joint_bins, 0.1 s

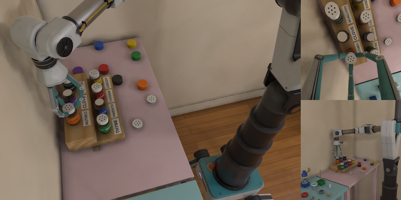R joints 86 26 -92 74 88 -85 -84, 689 -142 148, -2 2 -100, -67 74 2, 32, tips 0 -23 198, 20 12 198, -19 12 199. Torso joints 466. Base. Camera 528 386 796, -14 -60 -79, -97 22 0

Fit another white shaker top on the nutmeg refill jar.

127 128 128 128 128 128 128 26 128 128 128 128 128 128 128 128 128 128 128 128 128
